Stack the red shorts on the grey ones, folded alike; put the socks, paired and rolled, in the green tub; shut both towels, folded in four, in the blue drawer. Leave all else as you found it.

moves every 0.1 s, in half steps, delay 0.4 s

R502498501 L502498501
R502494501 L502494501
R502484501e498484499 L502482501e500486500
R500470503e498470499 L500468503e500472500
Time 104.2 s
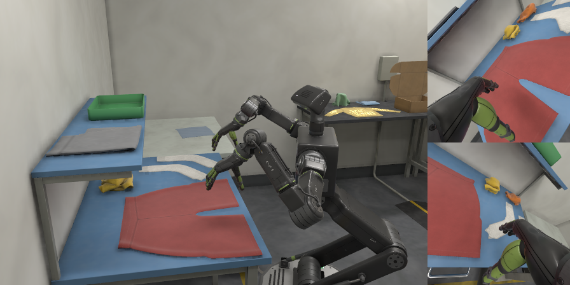C519 R511646661499600500402499521096t515488623i521606624m504606625r487607622l472604602e554609731 L507646558501600500598499478096t515512623i521394624m504394625r487393622l472396602e571650517

R500456503e501458498 L500456503e500460500
R502448504e502456497 L502448504e501450498
R503450502e500458497 L502448501e501452498
R502458501e500460497 L502456501e500462500
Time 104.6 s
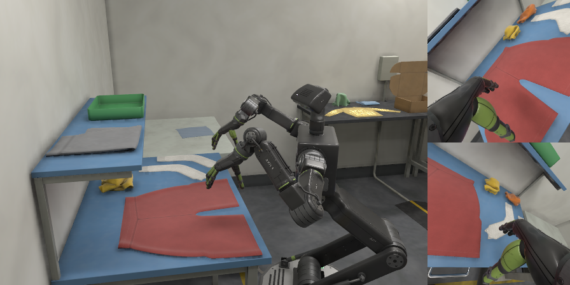C519 R511644661500600500402499521096t515488623i521606624m504606625r487607622l472604602e554608731 L507645558501600500598499478096t515512623i521394624m504394625r487393622l472396602e572648517

R502462501e500462497 L502460501e500466500
R502464501e498464499 L502464501e500468500
R502460501e498460499 L502460501e500464500
R502458501e498458499 L502458504e499462502
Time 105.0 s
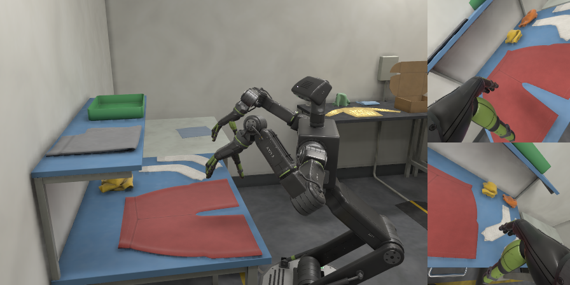C519 R511633661499600500402499521096t515488623i521606624m504606625r487607622l472604602e554599731 L507633558501600500598499478096t515512623i521394624m504394625r487393622l472396602e572637517

R503454502e500456497 L502454504e499460502
R503458502e500458497 L502456501e499462502
R502464501e498462499 L502462501e499470502
R502476501e497470500 L503474502e496484502
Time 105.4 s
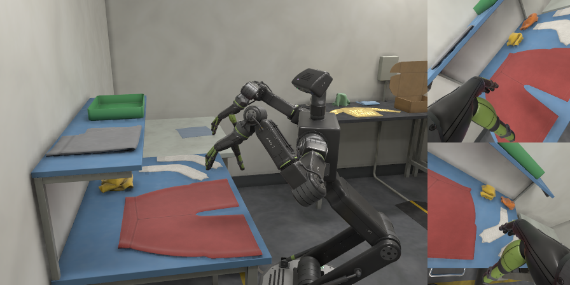C519 R511624661499600500402499521096t515488623i521606624m504606625r487607622l472604602e554590731 L507625558501600500598499478096t515512623i521394624m504394625r487393622l472396602e572629517

Le499494502
hold
R503498502 L502498501
hold
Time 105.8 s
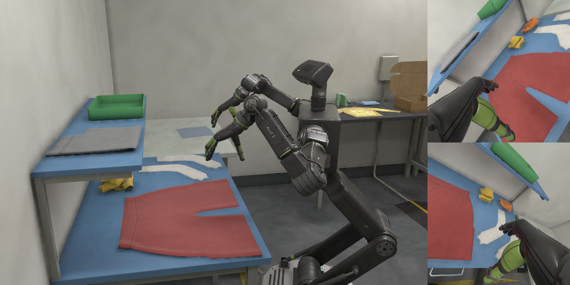C519 R511616661499600500402499521096t515488623i521606624m504606625r487607622l472604602e554581731 L507617558501600500598499478096t515512623i521394624m504394625r487393622l472396602e572621517

hold
L491466491499498502500
L480436483499496502500
L477422481500496503500
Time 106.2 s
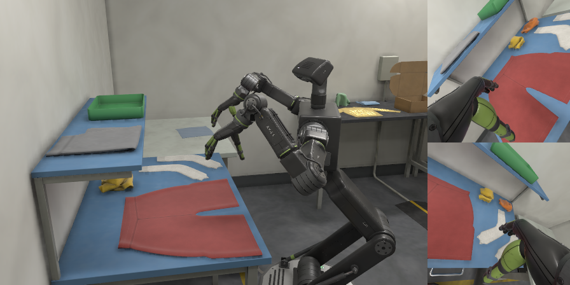C519 R511616661500600500402500521096t515488623i521606624m504606625r487607622l472604602e554579731 L507617558501600500598499478096t515512623i521394624m504394625r487393622l472396602e572620517

L477424481500496503500
L475426480500496503500
L475426480500494503500
L476424478
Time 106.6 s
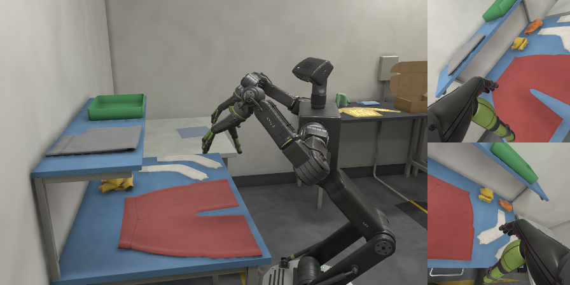C519 R511616661500600500402499521096t515488623i521606624m504606625r487607622l472604602e554579731 L504608556500600500598500480096t515512623i521394624m504394625r487393622l472396602e573611516

L474426478500496503500
L467432481500494503500
L458438482500494503500
L456440483499496504500
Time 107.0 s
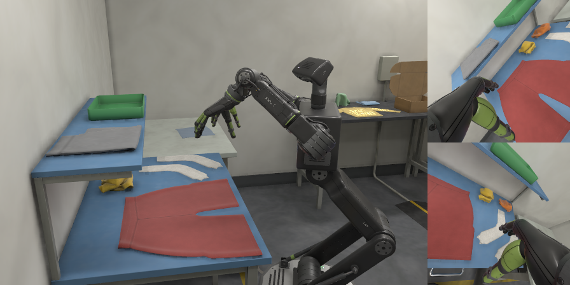C519 R511616661499600500402499521096t515488623i521606624m504606625r487607622l472604602e554579731 L498592551499600500599501483096t515512623i521394624m504394625r487393622l472396602e576591519

L456442483499496504500
L456440483500496503500
L456440483500494503500
L456442483499494504500
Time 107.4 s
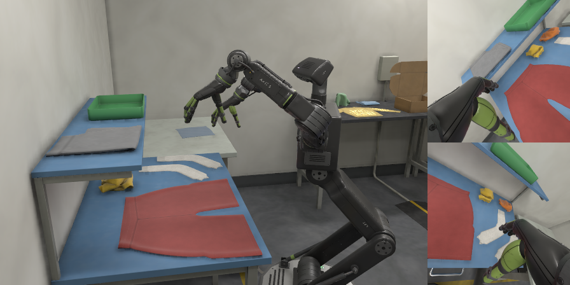C519 R511616661499600500402499521096t515488623i521606624m504606625r487607622l472604602e554579731 L489578546498600500599502487096t515512623i521394624m504394625r487393622l472396602e574575526

L460446484499496504500
L475464490
hold
hold
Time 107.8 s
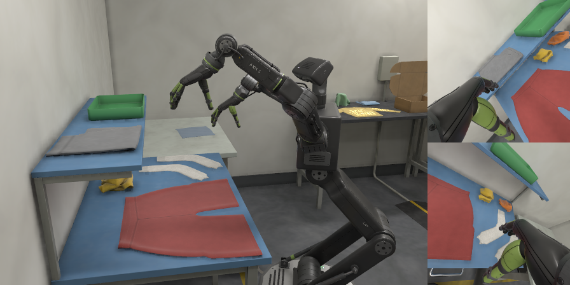C519 R511616661499600500402499521096t515488623i521606624m504606625r487607622l472604602e554579731 L479566542496600501599504490096t515512623i521394624m504394625r487393622l472396602e566564537

L506496499
hold
hold
R500490503 L502490504e496496502
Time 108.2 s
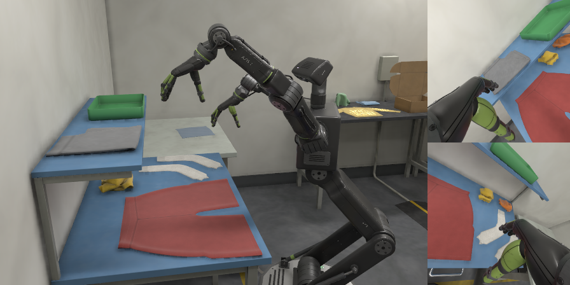C519 R511616662500600500402499521096t515488623i521606624m504606625r487607622l472604602e554579731 L474560540495600500600505491096t515512623i521394624m504394625r487393622l472396602e557559548

R500474503e500480497 L503474502e496480502
R503458502e500464497 L503458502e496464505
R504450501e500456497 L503448502e493456510
R503448502e500454497 L504448501e492454511
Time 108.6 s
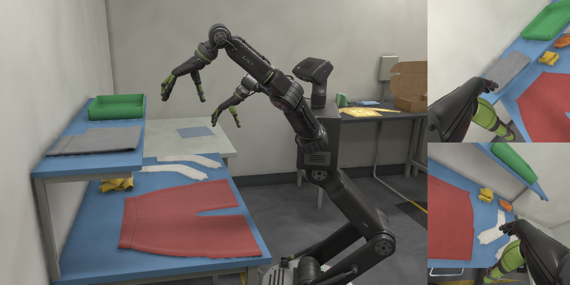C519 R511616661500600500402499521096t515488623i521606624m504606625r487607622l472604602e554579731 L474560540495600500600505492096t515512623i521394624m504394625r487393622l472396602e557559548

R503452502e500456497 L503452502e494458505
R503464502e498462499 L503464502e505464489
R503482502e497476500 L504482501e509478484
L504494501
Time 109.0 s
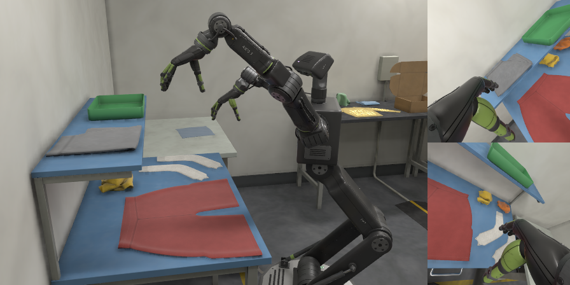C519 R511607661499600500402499521096t515488623i521606624m504606625r487607622l472604602e554572731 L474550540495600500600505492096t515512623i521394624m504394625r487393622l472396602e556552549

hold
hold
hold
hold
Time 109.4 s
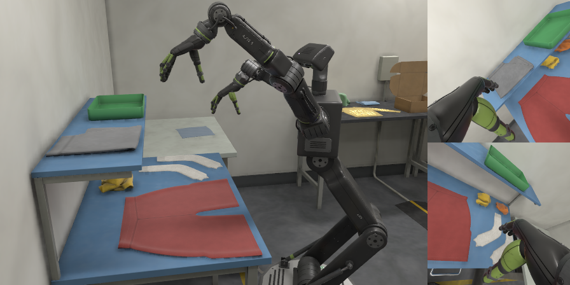C519 R511600662499600500402499521096t515488623i521606624m504606625r487607622l472604602e554564731 L474545540495600500600505491096t515512623i521394624m504394625r487393622l472396602e557544548

R503498500
R504502495497500498500
R505508489491498496500
R509512484486496492500e498508503
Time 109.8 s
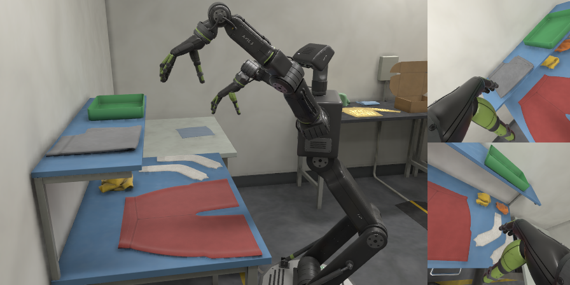C519 R511601662500600500402499521096t515488623i521606624m504606625r487607622l472604602e554564731 L474545540495600500600505492096t515512623i521394624m504394625r487393622l472396602e557545548

R512516477481496489500e499506504
R514518471476498485500e496512505
R519520464471498482500e494518505
R522518456465498480500e494520508
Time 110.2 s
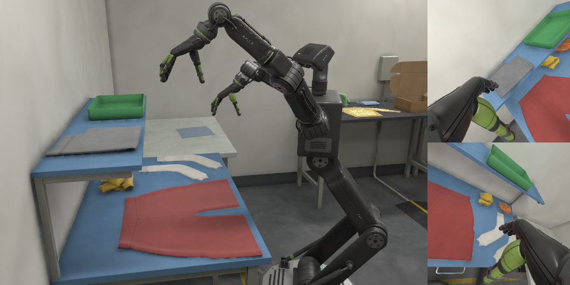C519 R512602659502600496402503520096t515488623i521606624m504606625r487607622l472604602e553565731 L474545540495600500600505492096t515512623i521394624m504394625r487393622l472396602e557545548

R523516450459500475500e493526510
R526512447454502472500e495526511
R528504444449504468500e495530514
R529494442446508466500e493536513
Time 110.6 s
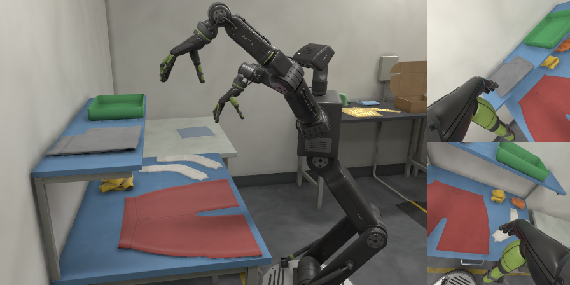C519 R515607651515596477403519516096t515488623i521606624m504606625r487607622l472604602e553568733 L474545540495600500600505492096t515512623i521394624m504394625r487393622l472396602e557545548

R526482440442512461500e495536514
R519470442438514456500e497536515
R509458450433518452500e497542515
R495446459431524448500e498544516
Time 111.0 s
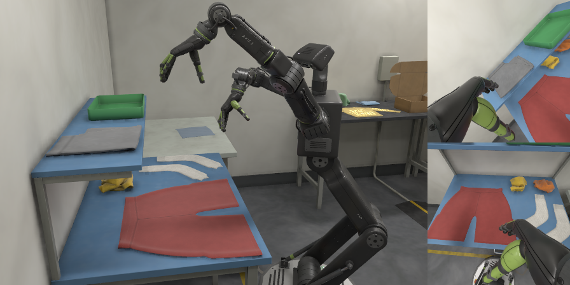C519 R521608637534577445411544507096t515488623i521606624m504606625r487607622l472604602e552573735 L474545540495600500600505492096t515512623i521394624m504394625r487393622l472396602e557544548

R479438470429530444500e499544514
R461434486430534440500e501546516
R440438504430538437500e504546518
R421444524429544434500e504552515
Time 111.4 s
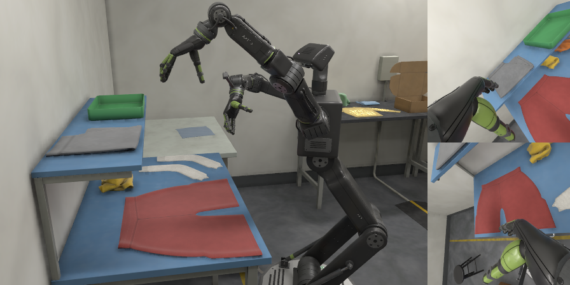C519 R525599624544529415431571488096t515488623i521606624m504606625r487607622l472604602e551581738 L474545540495600500600505492096t515512623i521394624m504394625r487393622l472396602e557544548

R403460546430548430500e508552516
R389478565431550428500e506548512
R389490572432550424500
R402486567425544419500
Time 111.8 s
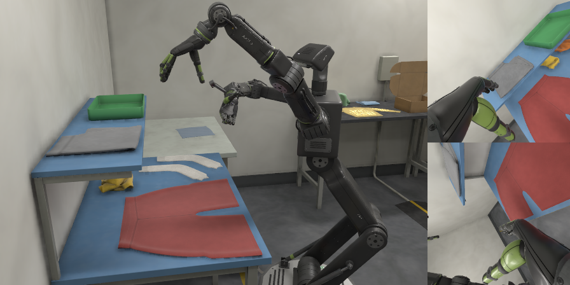C519 R513584621517465408461583461096t515488623i521606624m504606625r487607622l472604602e551590742 L474545540495600500600505492096t515512623i521394624m504394625r487393622l472396602e557544548

R417490564421538418500e494530488
R428506566418536419500e492520484
R437524570415536424500e493524485
R446544575414536428500e495528486
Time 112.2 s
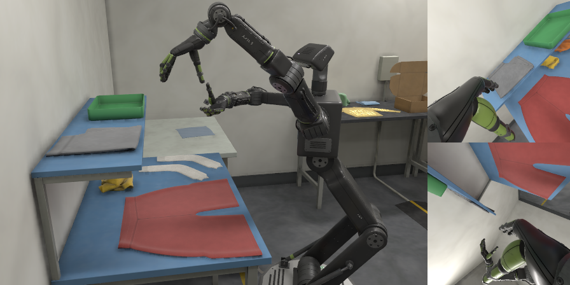C519 R486577636456431443485569429096t515488623i521606624m504606625r487607622l472604602e553601745 L474545540495600500600505492096t515512623i521394624m504394625r487393622l472396602e557544548

R457556573414536431500e493524483
R471566571416538435500e494524484
R485576565419540442500e494522484
R498580558421540448500e496524485
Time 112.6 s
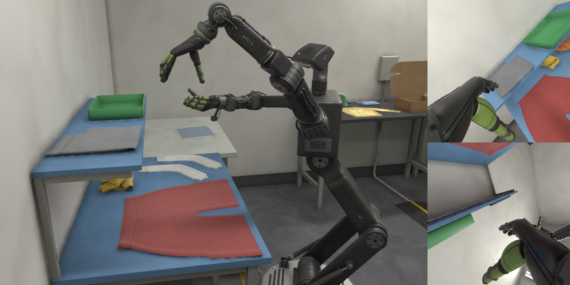C519 R470580650414449493492527404096t515488623i521606624m504606625r487607622l472604602e552607742 L474545540495600500600505492096t515512623i521394624m504394625r487393622l472396602e557544548

R508582557422542451500e500526490
R514578562422546454500e502524494
R520574561426548456500e504524495
R526572556430548460500e505524496
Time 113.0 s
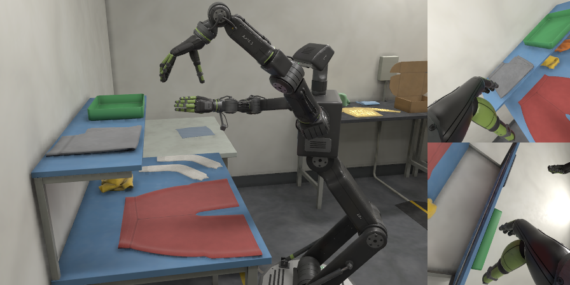C519 R462600669408514538460470413096t515488623i521606624m504606625r487607622l472604602e551612740 L474545540495600500600505492096t515512623i521394624m504394625r487393622l472396602e557544548

R532566548439548466500e506520499
R537560541445548470500e506518499
R539552535453546473500e506518499
R538546530459542475500e506516499
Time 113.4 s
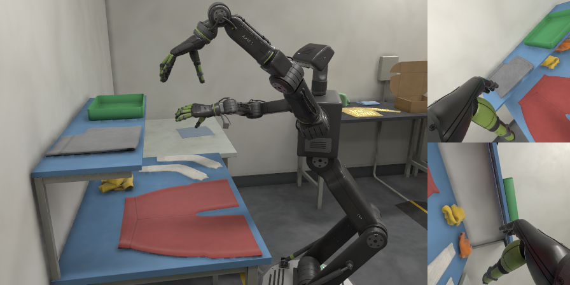C519 R465618681433561542427453451096t515488623i521606624m504606625r487607622l472604602e552618739 L474545540495600500600505492096t515512623i521394624m504394625r487393622l472396602e557545548

R536540526465538477500e504514498
R534532522472534480500e504512498
R532528518477530484500e502510497
R527522514482526487500e501508496
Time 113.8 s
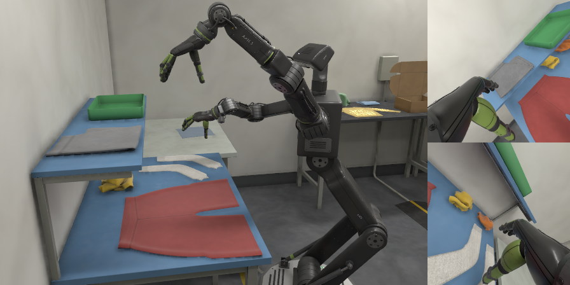C519 R474634690467591525407464506096t515488623i521606624m504606625r487607622l472604602e554622739 L474545540495600500600505492096t515512623i521394624m504394625r487393622l472396602e557544548

R524518515487522488500e503508500
R519514514488516489500e503506500
R513508512490512493500e503504502
R507502507
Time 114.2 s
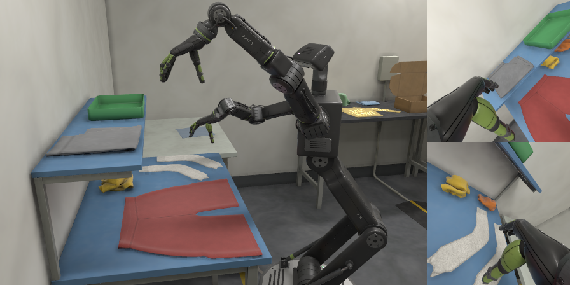C519 R482642694485598511408482535096t515488623i521606624m504606625r487607622l472604602e555625740 L474545540495600500600505492096t515512623i521394624m504394625r487393622l472396602e557544548

R503500502
hold
hold
hold
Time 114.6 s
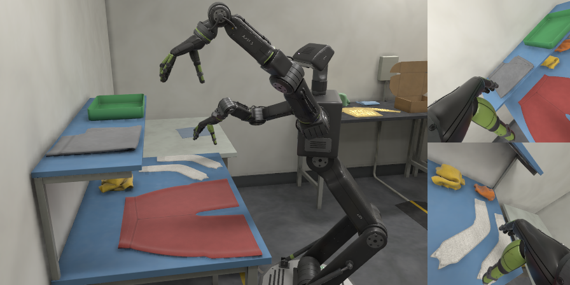C519 R485645696492600504412491546096t515488623i521606624m504606625r487607622l472604602e556627740 L474545540495600500600505492096t515512623i521394624m504394625r487393622l472396602e557544548

hold
hold
R505496504
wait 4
L506500499501498498500
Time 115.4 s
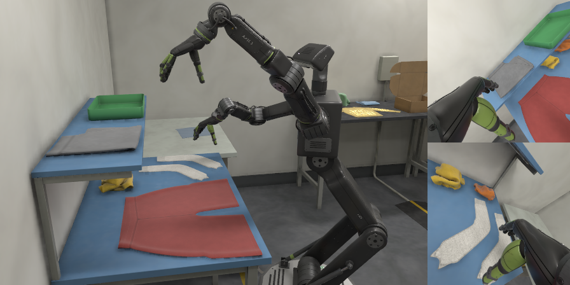C519 R485645696492600504412491546096t515488623i521606624m504606625r487607622l472604602e556627740 L474545540495600500600505492096t515512623i521394624m504394625r487393622l472396602e557544548

L511504495504494498500
L514512491506490495500
L521518485509486491500
L525526479513480489500
L529536477515476486500
L533544475519472484500
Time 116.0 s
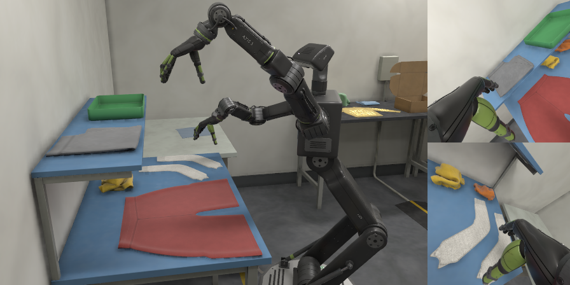C519 R485645696492600504412491546096t515488623i521606624m504606625r487607622l472604602e556627740 L474546539496600502600504494096t515512623i521394624m504394625r487393622l472396602e558545547

L538552475521468481500
L539562476522466476500e527524465
L540574479523462475500e529528464
R503498502 L542584486524460473500e529538459
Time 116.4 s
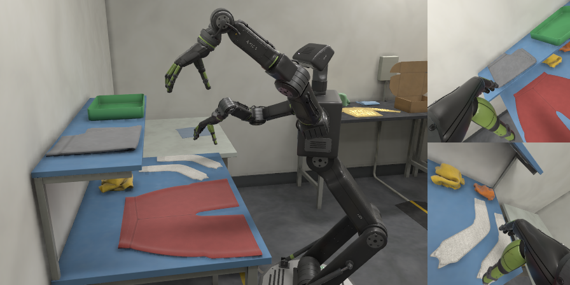C519 R485645696492600504412491546096t515488623i521606624m504606625r487607622l472604602e556627740 L478550536502600509600498506096t515512623i521394624m504394625r487393622l472396602e561547542

L545592493524458470500e528546458
L543600502525458466500e524552460
L542608513524458463500e521558464
L543614526522458462500e517564466
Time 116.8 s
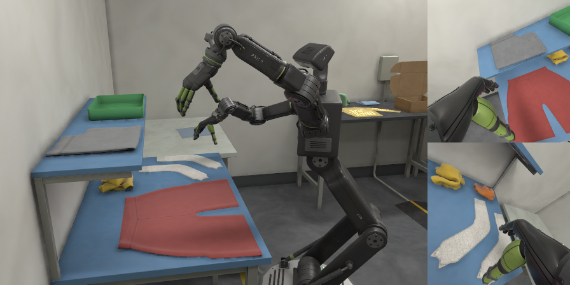C519 R485645696492600504412491546096t515488623i521606624m504606625r487607622l472604602e556627740 L487566530514595529592477532096t515512623i521394624m504394625r487393622l472396602e568553533

L544618539518460461500
L545626550512464459500
L546636566506468457500
L544638586501476461500e487604483
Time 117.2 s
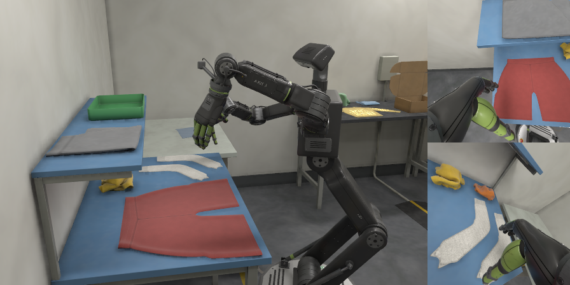C519 R485645696492600504412491546096t515488623i521606624m504606625r487607622l472604602e556627741 L496585530522584549573452549096t515512623i521394624m504394625r487393622l472396602e574565524

L535634602495490472500e473606493
L517628603490516490500e462602505
L499622600487546511500e453596518
L484602607490564525500e446584527
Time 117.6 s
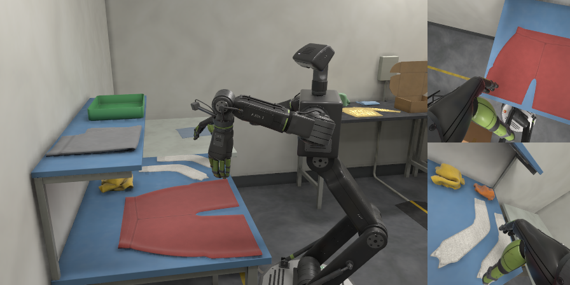C519 R485645696492600504412491546096t515488623i521606624m504606625r487607622l472604602e556627741 L506616542529568567534427560096t515512623i521394624m504394625r487393622l472396602e576583517

L483584616491572530500e443574535
L484564624491574536500e441562541
L490546631495574538500e442554547
L496528633496572539500e442542549
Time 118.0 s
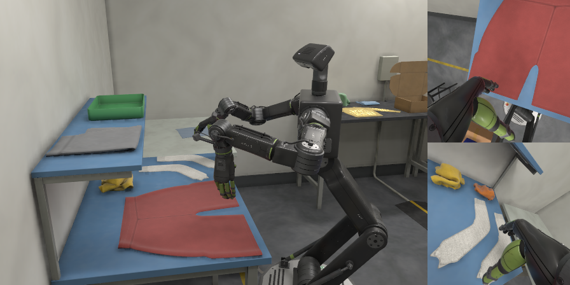C519 R485645696492600504412491546096t515488623i521606624m504606625r487607622l472604602e556627741 L511645564542570558535429561096t515512623i521394624m504394625r487393622l472396602e568605518

L500512630496570539500e442530549
L506500625498566540500e445522552
L513492615499562539500e452516549
L520486603499556536500e457510546
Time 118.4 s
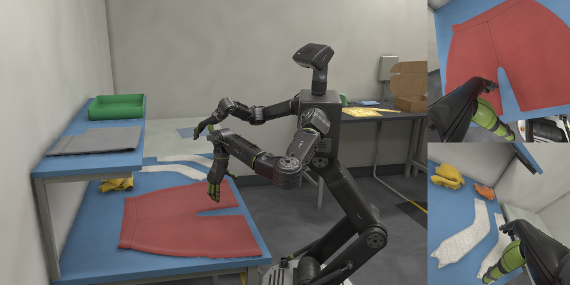C519 R485645696492600504412491546096t515488623i521606624m504606625r487607622l472604602e556627741 L507661590547584528578446532096t515512623i521394624m504394625r487393622l472396602e555620527

L522482592501550533500e461506544
L524480579502544528500e468502538
L525482565501536526500e474500533
L523484551500528520500e478498526
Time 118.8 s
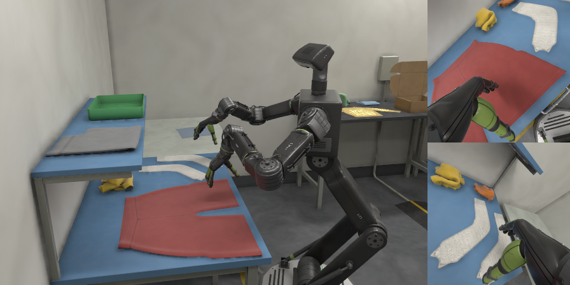C519 R485645696492600504412491546096t515488623i521606624m504606625r487607622l472604602e556627740 L508663616529596506595472488096t515512623i521394624m504394625r487393622l472396602e543625539

L517488537501522513500e485500521
L511490523501514508500e492500511
L506494509e498500503
hold
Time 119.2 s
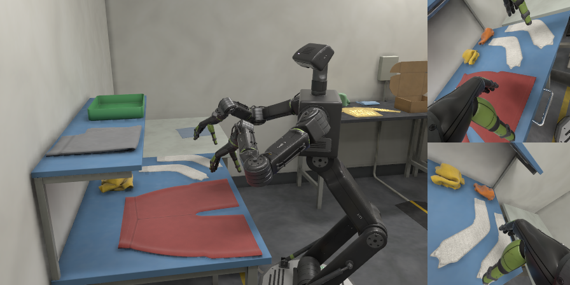C519 R485645696492600504412491546096t515488623i521606624m504606625r487607622l472604602e556627740 L512660634507600500589493456096t515512623i521394624m504394625r487393622l472396602e535626548

hold
hold
hold
hold
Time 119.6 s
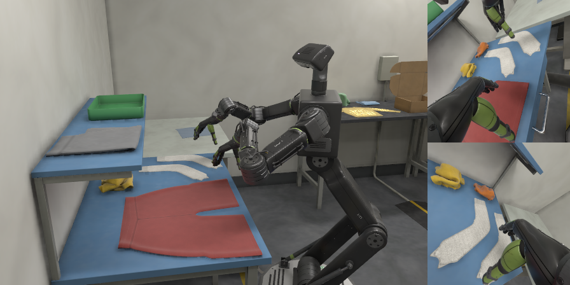C519 R485645696492600504412491546096t515488623i521606624m504606625r487607622l472604602e556627740 L514658639500600500584500446096t515512623i521394624m504394625r487393622l472396602e533626551

hold
L504496501
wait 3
B501502503
B503507512
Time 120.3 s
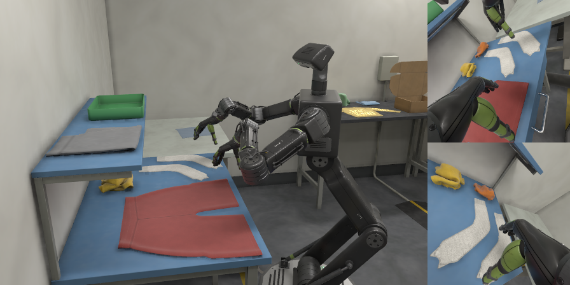C519 R485645696492600504412491546096t515488623i521606624m504606625r487607622l472604602e556627740 L514658639500600500584500446096t515512623i521394624m504394625r487393622l472396602e533626551

B507513524
B510519535
B513526546
B515532555
B517536563
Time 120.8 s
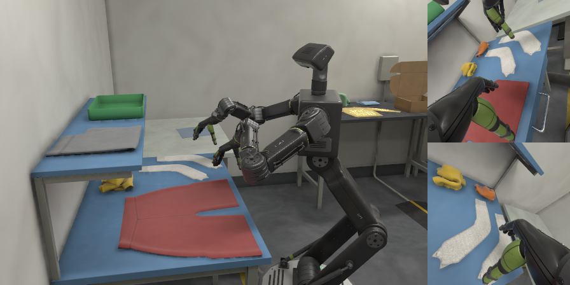C519 R484645694492600504411491545096t515488623i521606624m504606625r487607622l472604602e554627738 L514657637500600500585500447096t515512623i521394624m504394625r487393622l472396602e533626548

B518539569
B519542574
B519543577
B519544577
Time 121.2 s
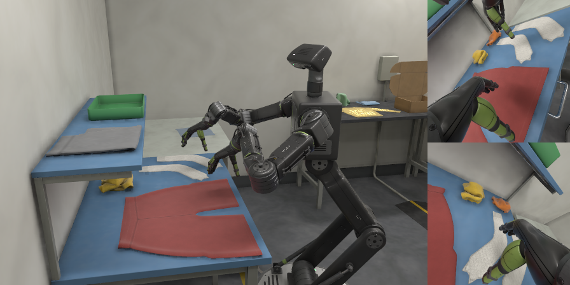C519 R471645666492600503406491533096t515488623i521606624m504606625r487607622l472604602e534627720 L508658614500600500591499459096t515512623i521394624m504394625r487393622l472396602e540626529

B519543576
B519541573
B518539568
B516535561
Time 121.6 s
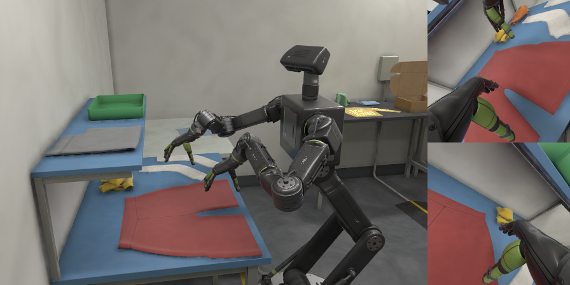C519 R458645617491600501401491511096t515488623i521606624m504606625r487607622l472604602e509627684 L506658574501600500598499480096t515512623i521394624m504394625r487393622l472396602e556626498

B514530553
B512524544
B509518533
B506512522
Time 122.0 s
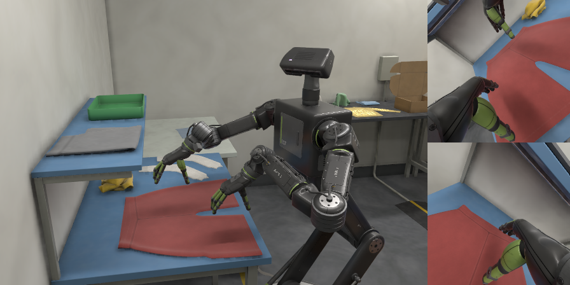C519 R457645566491600499401491489096t515488623i521606624m504606625r487607622l472604602e491627642 L513658535500600500600500503096t515512623i521394624m504394625r487393622l472396602e578626472

B503505510
hold
hold
hold
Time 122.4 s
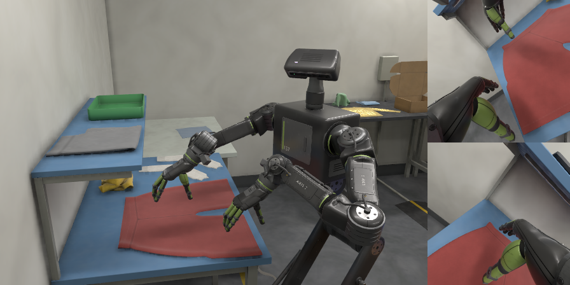C519 R462645535491600498404491475096t515488623i521606624m504606625r487607622l472604602e485627616 L522658511500600501599500516096t515512623i521394624m504394625r487393622l472396602e595626459

hold
hold
hold
hold
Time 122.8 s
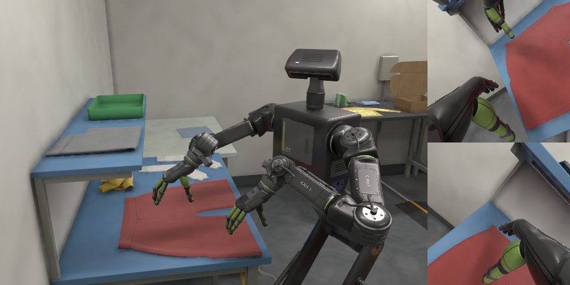C519 R463645532491600498404491473096t515488623i521606624m504606625r487607622l472604602e485627612 L523658509500600500598500518096t515512623i521394624m504394625r487393622l472396602e597626457

hold
R483510500500506500500t500503501i500498501m500499500r500498500l500498501 L501508506t500496501i500502501m500501500r500503500l500502501
R465524497501510498500t500514503i500493502m500496500r500495500l500497502 L501518508t500486503i500507502m500504500r500505500l500503502
R459530495500512497500t500504501i500498501m500499500 L501520508500502500500t500497501i500502501m500501500
